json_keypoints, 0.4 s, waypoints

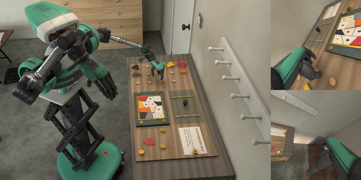R 507 -305 640, 0 0 -100, 100 0 0, 96, tips 15 -12 123, 21 106 124, 4 106 125, -13 107 122, -28 104 102. L 388 477 91, 0 0 -100, -99 11 0, 32, tips 15 -15 125, 15 -79 125, 6 -43 74, -10 -40 66, -22 -39 60. Base. Camera 1013 -924 1319, -38 65 -66, 88 47 -4
{"right": {"points": [507.4, -305.1, 759.7, 449.2, -305.3, 639.8, 565.2, -305.4, 639.6], "thumb": [14.9, -12.0, 123.1], "index": [21.1, 105.6, 124.2], "middle": [3.9, 106.3, 125.3], "ring": [-12.6, 106.7, 121.6], "little": [-28.2, 104.3, 102.2]}, "left": {"points": [388.7, 476.3, 210.5, 362.7, 479.5, 90.6, 414.0, 473.8, 90.4], "thumb": [14.8, -14.5, 124.5], "index": [14.8, -78.8, 125.4], "middle": [5.9, -43.5, 74.1], "ring": [-10.0, -40.1, 66.3], "little": [-21.7, -39.0, 59.9]}, "base": [0.0, 0.0, 0.000]}

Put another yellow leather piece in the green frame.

{"right": {"points": [507.9, -305.2, 759.6, 449.7, -305.5, 639.6, 565.7, -305.6, 639.5]}, "left": {"points": [351.3, 601.6, 194.2, 325.4, 595.5, 74.4, 375.3, 608.6, 74.0], "thumb": [15.5, -15.4, 124.5], "index": [14.8, -79.0, 125.4], "middle": [5.9, -43.5, 74.3], "ring": [-10.0, -40.1, 66.4], "little": [-21.5, -39.0, 60.0]}}
